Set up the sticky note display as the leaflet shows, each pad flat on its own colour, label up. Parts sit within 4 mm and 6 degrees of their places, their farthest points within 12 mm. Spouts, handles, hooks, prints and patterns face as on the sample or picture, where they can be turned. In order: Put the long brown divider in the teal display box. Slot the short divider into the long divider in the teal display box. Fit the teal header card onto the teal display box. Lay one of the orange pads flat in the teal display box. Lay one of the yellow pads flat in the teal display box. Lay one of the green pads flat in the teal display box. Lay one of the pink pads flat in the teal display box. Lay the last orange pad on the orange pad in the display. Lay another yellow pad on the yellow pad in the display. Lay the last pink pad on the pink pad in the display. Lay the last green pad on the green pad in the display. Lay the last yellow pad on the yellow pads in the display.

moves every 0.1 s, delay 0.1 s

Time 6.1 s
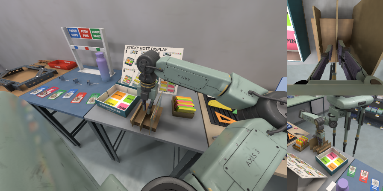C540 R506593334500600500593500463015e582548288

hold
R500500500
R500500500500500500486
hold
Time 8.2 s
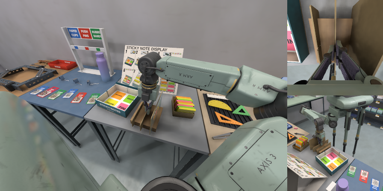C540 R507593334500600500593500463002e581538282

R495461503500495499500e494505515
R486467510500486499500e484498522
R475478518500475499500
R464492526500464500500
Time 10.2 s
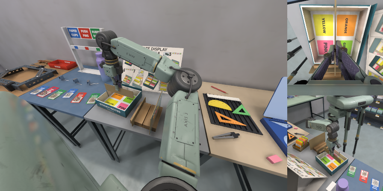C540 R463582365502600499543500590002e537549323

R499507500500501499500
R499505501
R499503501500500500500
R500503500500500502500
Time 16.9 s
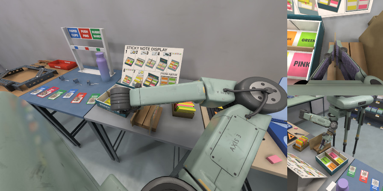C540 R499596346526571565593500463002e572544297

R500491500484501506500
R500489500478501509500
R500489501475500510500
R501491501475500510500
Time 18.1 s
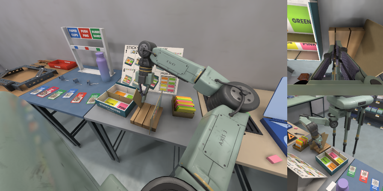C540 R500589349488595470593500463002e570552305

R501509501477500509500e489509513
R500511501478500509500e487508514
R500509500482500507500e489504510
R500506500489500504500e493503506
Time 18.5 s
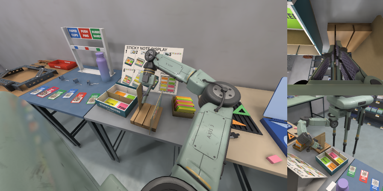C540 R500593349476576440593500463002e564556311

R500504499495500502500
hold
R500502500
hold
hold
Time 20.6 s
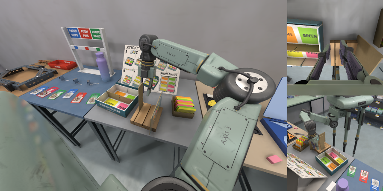C540 R504583360497600492593500463026e566540301

R493483482526500490500e513495483
R490485477526500490500e510495485
R490489474526500489500e507494487
R490495474526500490500e503498494
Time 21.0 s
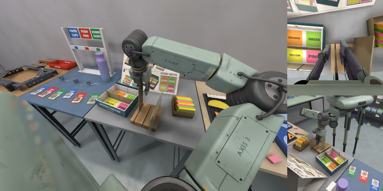C540 R501576352513594532593500463026e572538294

R489499474525500490500e498492496
R489502474525500490500e491484497
R492502478521500491500e487490506
R494502484515500493500e487496511
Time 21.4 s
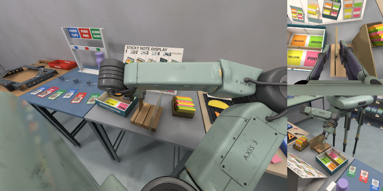C540 R496576340526571565593500463026e571534291

R496502492508500497474
R498501497503500499500
hold
hold
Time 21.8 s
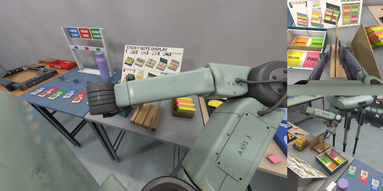C540 R495576337529561573593500463016e567532294

hold
hold
hold
hold
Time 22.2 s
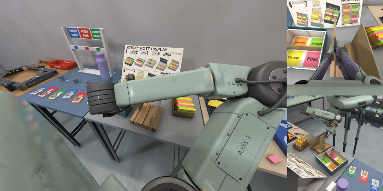C540 R495576337529562573593500463002e567532294

hold
hold
R500489500
R500477500500499498500
R500466500496494492500
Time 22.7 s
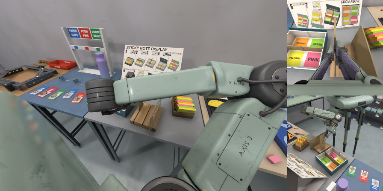C540 R495573337529562573593500463002e567532293

R500460500492486484500e499493494
R500458500487477475500e498494496
R500464501483471468500e495493497
R496473503482469465500e491492501
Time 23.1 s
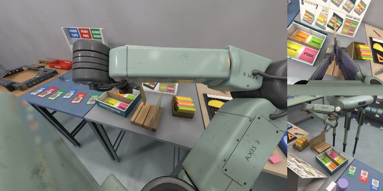C540 R495556337528565571594469491002e567529291

R491482505482466465500e487493506
R484497509482466466500e484495512
R478512512482465466500e480499518
R473522515482464466500e477502522
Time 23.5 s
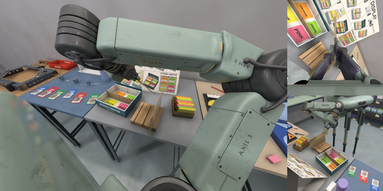C540 R490551340529569566557432546002e562526293

R472527516482464468500e476504522
R471529516482463469500e476505522
R470530516482462470500e475506521
R470530516482462470500e474508521
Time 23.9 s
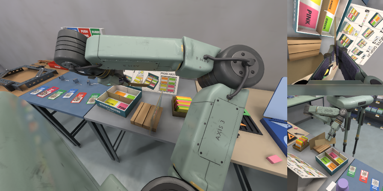C540 R477563347529573562488439578002e551527303

R470530517482462470500e473510521
R471528516482462472500e473523528
R472528515483462473500e475526527
R479523512487470480500e481517517
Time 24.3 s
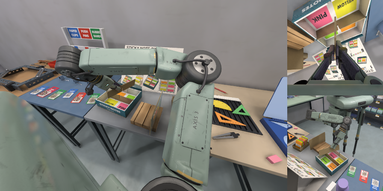C540 R464575354528578557425480564002e539533314

R486514508492480487500
R493507504496490493500
R498502501498497498500
hold
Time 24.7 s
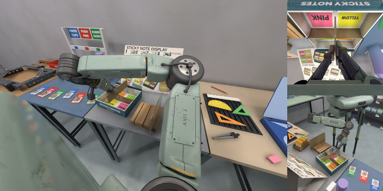C540 R459581357528579555410501544002e532537318

hold
hold
hold
R500504500499500501500
R500507500498500501500
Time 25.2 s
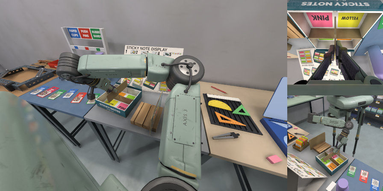C540 R459581357527579555410500544002e532537318

R500508501498500501500
R500507501498500501500
R501505501
R502503502500500500500
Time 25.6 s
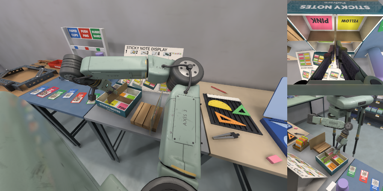C540 R459584357526581553410500544002e533539319

R501503501502500499500
R500505499504500498500
hold
R499501499
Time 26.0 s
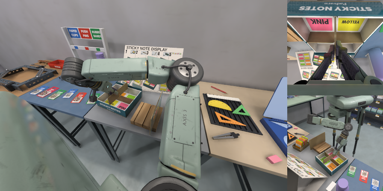C540 R459586358527579555410500544002e533539319

hold
hold
R500505500
R500511500
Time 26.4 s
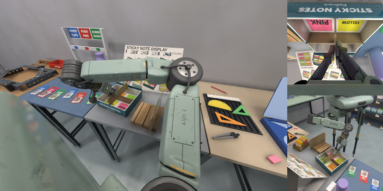C540 R459586357527579555410500544002e533539319

R500520500
R500528500
R500526500
R501520501
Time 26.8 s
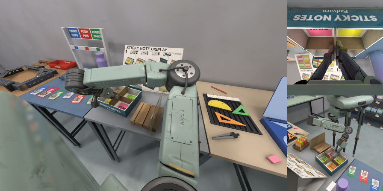C540 R459594357528578556410500544002e532541321

R501515502
R501513502
R501511502
hold
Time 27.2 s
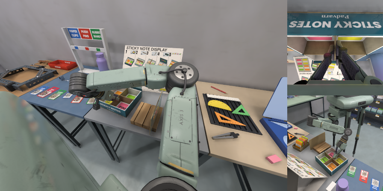C540 R459597358527579556410500544002e533544322

hold
R500506500
R499502499499500500512
R499501499
R500499499
hold
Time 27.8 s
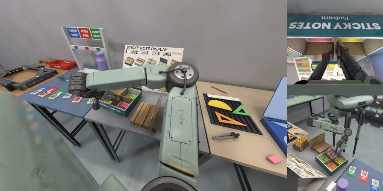C540 R459597357527579555410500544013e533543321

R500498500500500500508
R500490501
R500481500
R500477500e500494497
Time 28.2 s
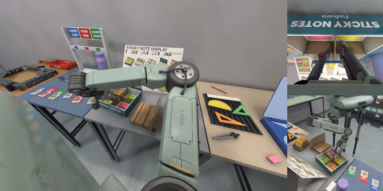C540 R459595357527579555410500544026e533542321

R500478500
R500487500
R500496500
hold
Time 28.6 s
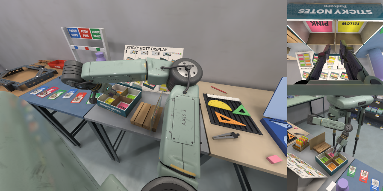C540 R459587357527579555410500544026e533540320

hold
R512490495497500501504
R525480488493499503500
R540480482488499505500
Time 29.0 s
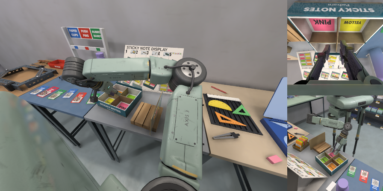C540 R461585356526580554410501544028e535539319

R550485477485499506500e553511481
R555487475484499507500
R555488475483498506500e553507467
R555487474483498506500e549505463
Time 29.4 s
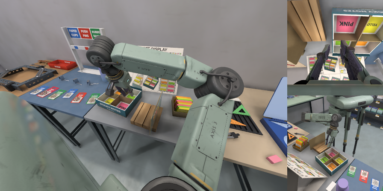C540 R481577347517591537409500541030e557543310

R555486473483499507500e545501457
R553488474483499507500e539499455
R552488475484499506500e533499456
R541490481487499505500e522501467
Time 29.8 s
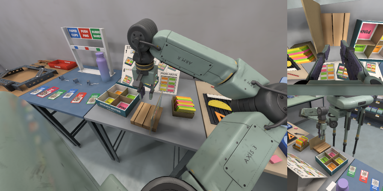C540 R507571334505599511408500538030e577544292

R528493487491499504500e513499477
R513497494495499501500e505497488
R504499498498500500500
hold
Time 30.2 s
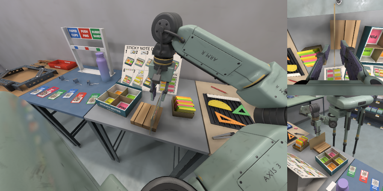C540 R517568329500600501407500537030e584544281

hold
R500505500500500499490
R500512500
R500521500
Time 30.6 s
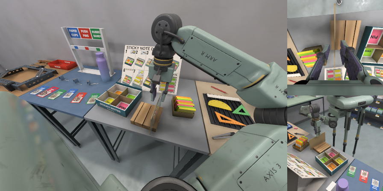C540 R517569329501600500407501537028e584544281

R500528499500500501489
R501528499e506505492
R500523500e504495488
R500513500e501494492
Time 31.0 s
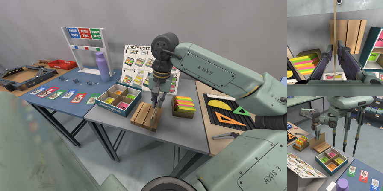C540 R518581329500600500407500537014e587548279

hold
hold
R500499500500500500486
hold
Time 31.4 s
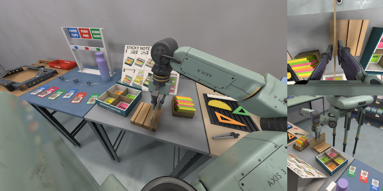C540 R518583329500600500407500537014e587546277

R500500500
hold
hold
hold
